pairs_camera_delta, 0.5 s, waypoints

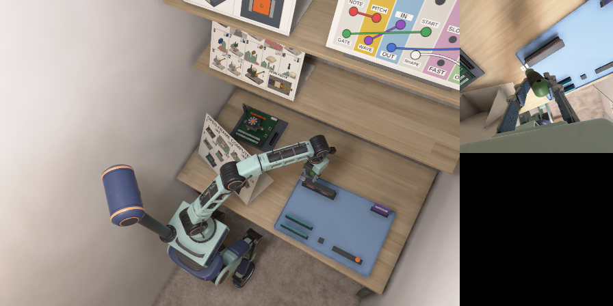R 366 97 1641, 8 44 89, 66 65 -38, 40. Base. Camera 1800, -19 -41 -89

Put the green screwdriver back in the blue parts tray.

position x=+62 y=+88 z=-19 rotation rx=-31.3 ry=-21.8 rz=-28.9 grip=-19 | base forward=+0 left=+0 turn_left=-0.1
